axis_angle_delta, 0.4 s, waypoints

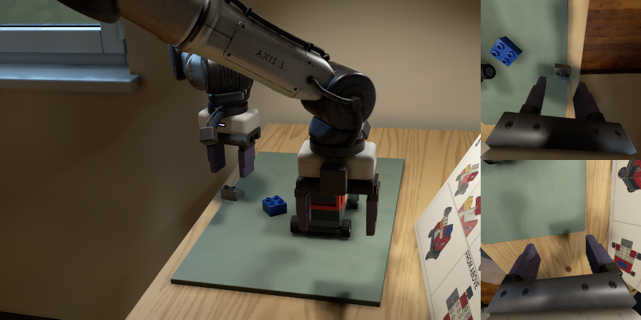R 560 -202 112, 0 0 -100, 97 23 0, 77. L 287 0 69, 0 0 -100, -100 1 0, 48. Base. Camera 842 -959 537, -45 81 -38, 88 47 -6

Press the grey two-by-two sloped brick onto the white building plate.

right position: 0.0 0.0 0.0
left position: 0.0 0.0 -4.4; rotation: 0.11 0.11 0.99 0.5
base: 0.0 0.0 0.0
